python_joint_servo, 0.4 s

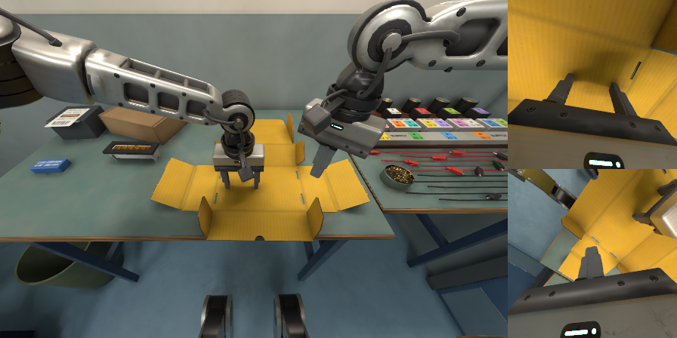R joints 116 45 -103 121 -67 82 -71, 344 -131 129, -5 8 -100, 60 80 4, 0. L joints 106 16 -115 101 -78 68 -102, 401 27 15, 0 0 -100, 2 100 0, 66. Torso joints 302. Base. Head -1 47. Camera 118 -1 375, 68 -1 -73, -2 -100 0
right.servo_j([2.031, 0.780, -1.802, 2.106, -1.168, 1.432, -1.232])
right.gripper.move(0.000)
left.servo_j([1.848, 0.281, -2.001, 1.762, -1.360, 1.185, -1.781])
left.gripper.move(0.066)
torso.move(0.302)
base.move(0.000, 0.000, 0.000)
head.move(-0.015, 0.820)

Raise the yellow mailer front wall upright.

right.servo_j([2.007, 0.783, -1.740, 2.369, -1.085, 1.435, -1.424])
left.servo_j([1.831, 0.276, -2.010, 1.755, -1.371, 1.169, -1.784])
